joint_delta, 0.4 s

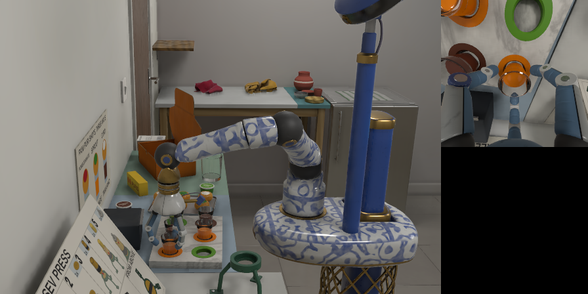R joints -72 54 -68 89 52 73 -73, 497 264 60, 0 0 -100, 35 94 0, 60, tips 0 -39 147, 33 19 147, -32 19 147. Torso joints 573. Base. Camera 418 1578 747, -5 -95 -30, -100 4 1

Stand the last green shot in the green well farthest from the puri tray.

R499477488496479517502508t500497500i504502500m496502500 B500500500
